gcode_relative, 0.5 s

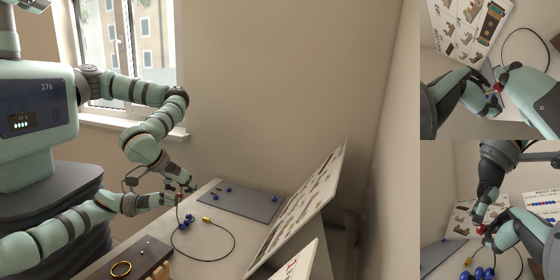R 429 87 895, 70 61 -36, 70 -50 52, 0, tips 15 33 90, 16 44 92, 6 37 55. L 423 113 915, -15 49 -86, -98 -16 9, 14, tips 14 -20 91, 15 -58 91, 6 -36 62. Base. Camera 658 -462 1242, -24 93 -27, 97 24 0

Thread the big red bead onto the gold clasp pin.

T1 G91 G1 X-0.1 Y0.5 Z0.0
T1 M100 (thumb) 0.0 1.1 -0.5
T1 M100 (index) 0.0 -0.9 -0.8
T1 M100 (middle) 0.0 -0.1 -1.5
T2 G91 G1 X-0.2 Y0.2 Z-0.5
